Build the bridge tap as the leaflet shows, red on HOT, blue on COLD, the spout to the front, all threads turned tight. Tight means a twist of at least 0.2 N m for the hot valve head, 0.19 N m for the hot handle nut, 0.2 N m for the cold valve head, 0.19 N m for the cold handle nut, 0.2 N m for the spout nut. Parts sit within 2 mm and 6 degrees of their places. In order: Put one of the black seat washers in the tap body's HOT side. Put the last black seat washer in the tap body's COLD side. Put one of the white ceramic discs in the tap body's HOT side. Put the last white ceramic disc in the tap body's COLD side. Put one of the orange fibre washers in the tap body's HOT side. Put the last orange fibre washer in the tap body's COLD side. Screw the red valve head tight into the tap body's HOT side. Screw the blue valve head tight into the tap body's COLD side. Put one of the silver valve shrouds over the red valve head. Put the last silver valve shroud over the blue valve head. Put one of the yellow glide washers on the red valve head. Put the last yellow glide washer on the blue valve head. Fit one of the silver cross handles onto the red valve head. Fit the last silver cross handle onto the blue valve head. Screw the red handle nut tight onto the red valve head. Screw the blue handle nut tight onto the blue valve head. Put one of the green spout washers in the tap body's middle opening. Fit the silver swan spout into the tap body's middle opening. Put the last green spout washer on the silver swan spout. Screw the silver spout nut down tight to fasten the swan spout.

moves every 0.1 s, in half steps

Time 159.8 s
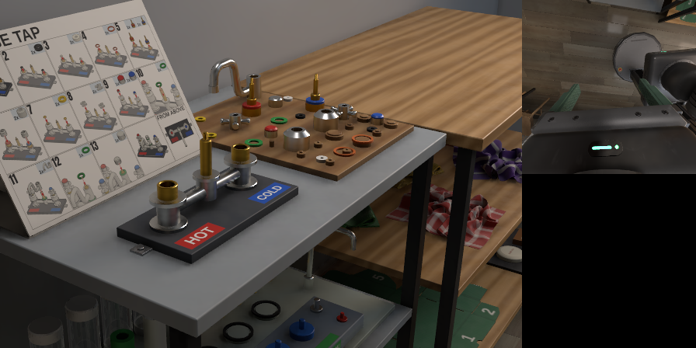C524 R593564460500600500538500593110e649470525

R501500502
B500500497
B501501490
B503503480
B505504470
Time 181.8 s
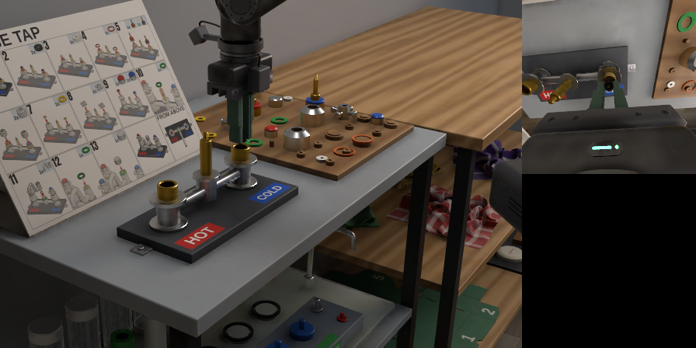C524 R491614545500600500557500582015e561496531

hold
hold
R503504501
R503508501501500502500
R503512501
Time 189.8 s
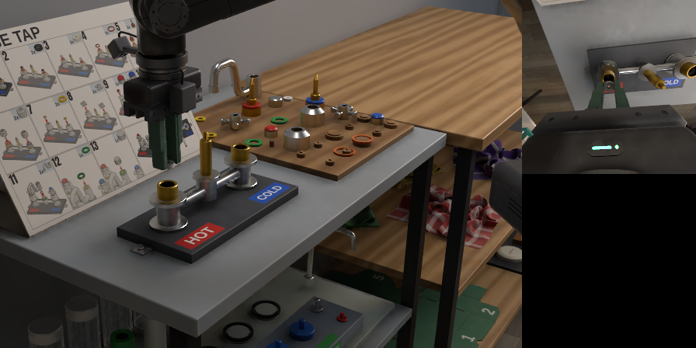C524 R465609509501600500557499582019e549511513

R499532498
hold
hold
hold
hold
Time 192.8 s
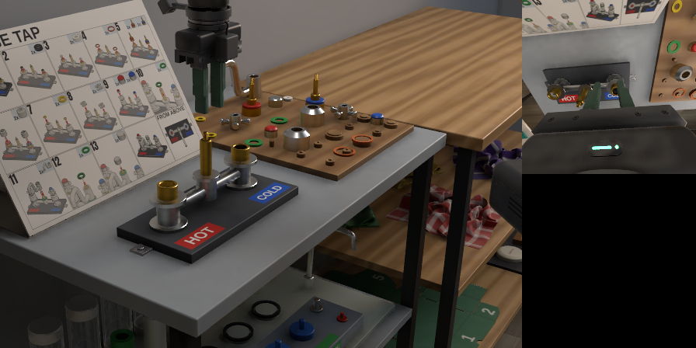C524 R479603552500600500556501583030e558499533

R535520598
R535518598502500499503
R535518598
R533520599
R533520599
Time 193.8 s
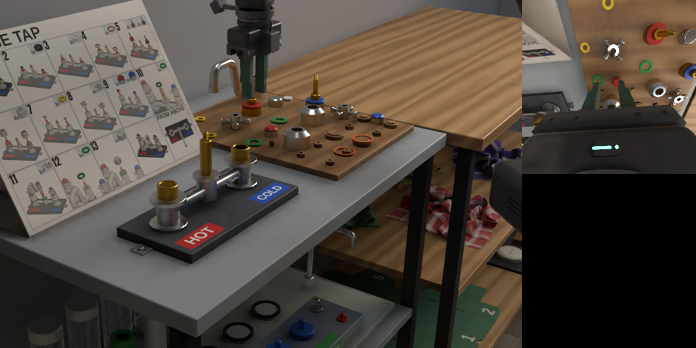C524 R496614606500600500556500583033e560503561

R534518596
R534518596
R535518598
R535518598
R532518597
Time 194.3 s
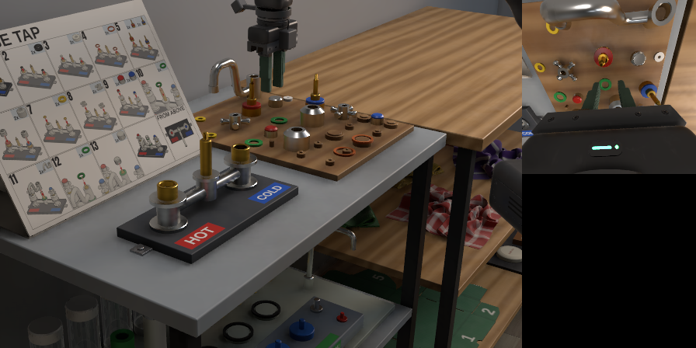C524 R505620634500600500556500583033e561510577

R534518596
R534520596
R533520592
R528524575
R519524555
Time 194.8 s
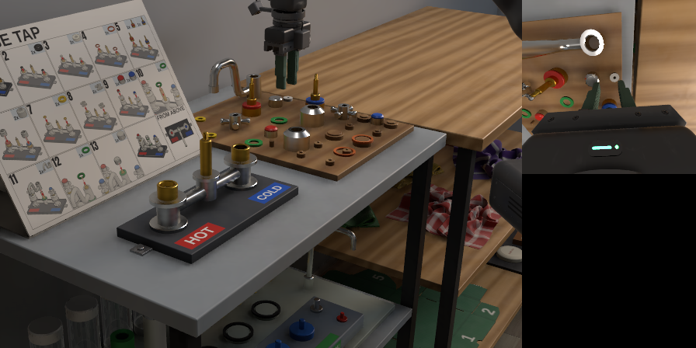C524 R513626657500600500556500583033e562521592

R511514528
hold
hold
hold
hold
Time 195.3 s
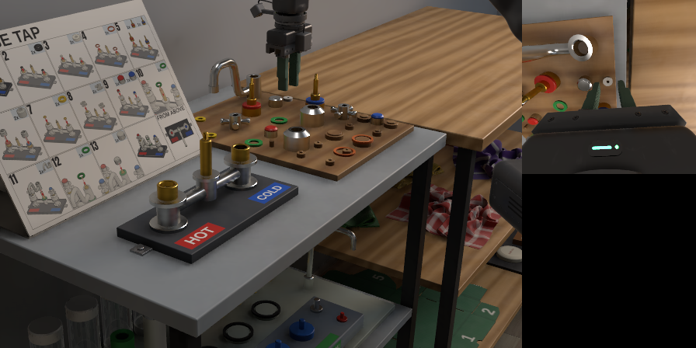C524 R514627660500600500556500583033e562523595

hold
hold
R503498495
hold
hold
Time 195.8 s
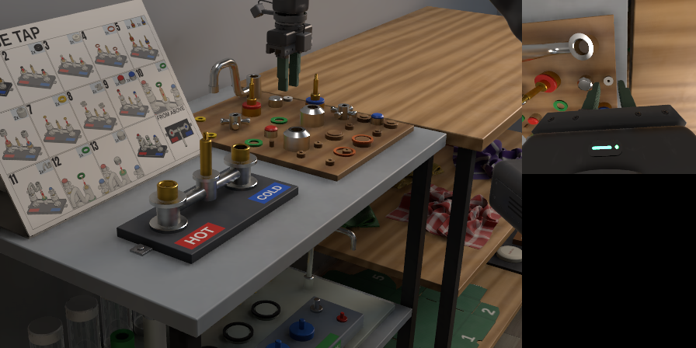C524 R514627659500600500556500583033e562523595

hold
R502516499
R501532497
R501530497
R501516497
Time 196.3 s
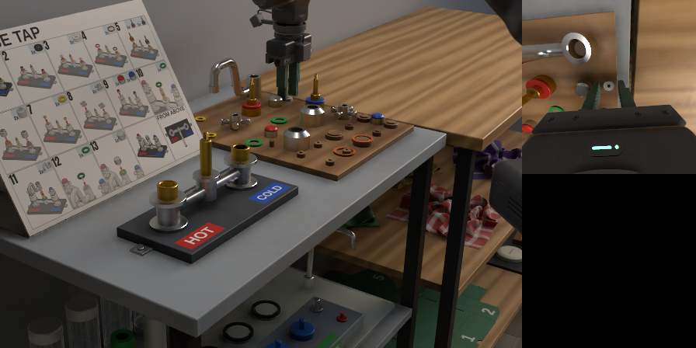C524 R514633659500600500556500583033e561525596

hold
hold
R502498499500502500494
hold
hold
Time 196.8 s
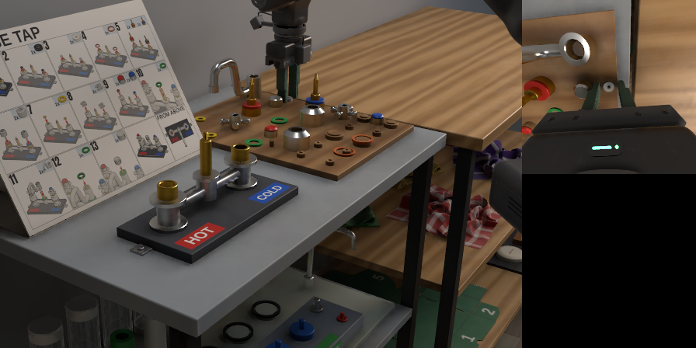C524 R514634659500600500557500582033e561526596

hold
hold
R501498497500500500494
hold
R502498499501500502494
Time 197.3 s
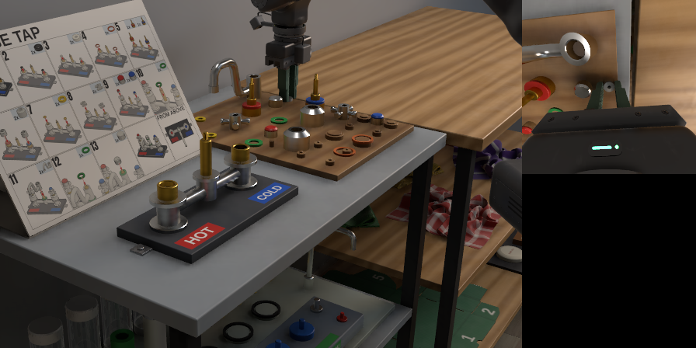C524 R513634659500600500557500582020e561526596

hold
R502498499500500500494
hold
hold
hold
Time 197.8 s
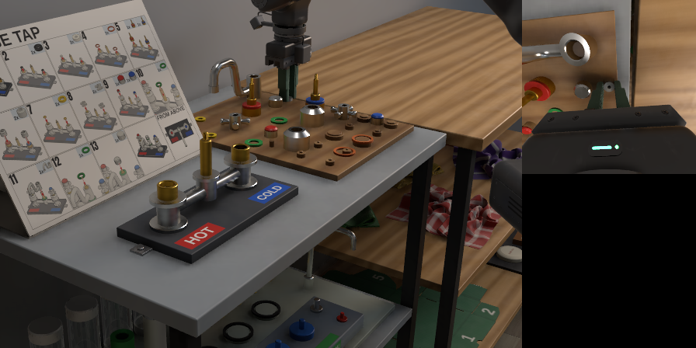C524 R513634659500600500557500582020e561526596

R503490497
R503480497
R501464496
R500452487
R495436464
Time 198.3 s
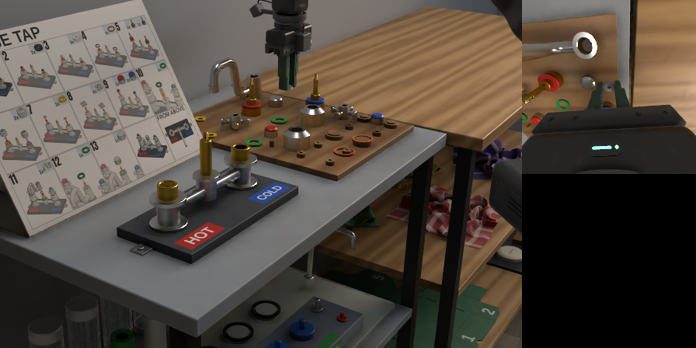C524 R513627658500600500557500582020e562522594

R490430440
R485438419
R483454407
R482468401
R481476399
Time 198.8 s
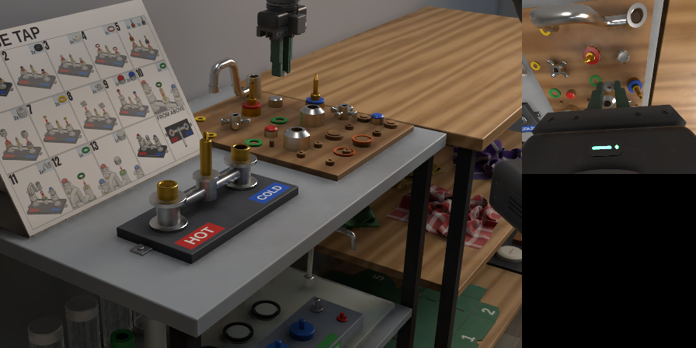C524 R509613637500600501557500582020e565507579

R480482397
R480488397
R482492395
R482494395
R480496397
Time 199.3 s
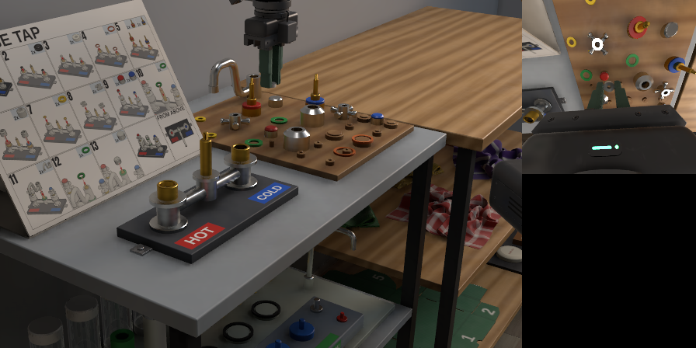C524 R503610605500600501557499582020e565499563

R480498397
R480500397
R482500395
R482500395
R480498397
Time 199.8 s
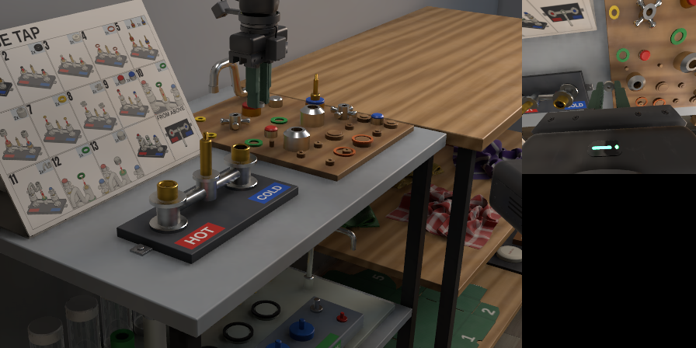C524 R497610577500600501557499582020e564495548

R480498397
R480502397
R481504399
R482506403
R487510424
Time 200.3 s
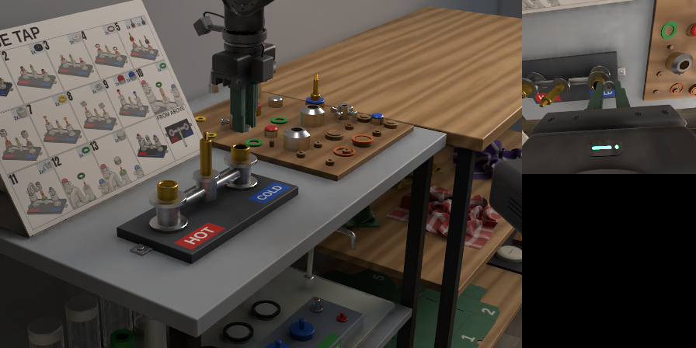C524 R492612550500600501557499582020e563495534

R491514450
R495510478
R500504494
hold
hold
